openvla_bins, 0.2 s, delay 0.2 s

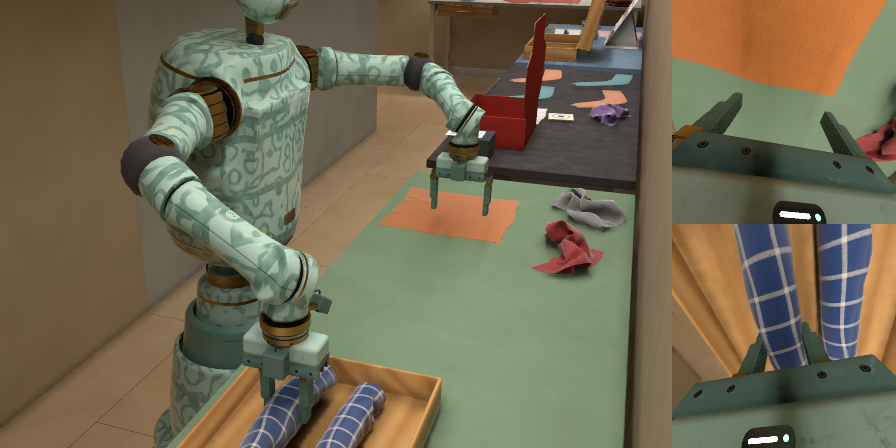R -69 263 1081, 0 93 37, 94 13 -32, 44. L 288 -41 1769, 0 93 38, 93 14 -34, 110. Base. Camera 1512, 0 -93 -38

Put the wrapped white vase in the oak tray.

120 132 133 128 128 128 78 128 128 128 128 128 128 255 128 128 128
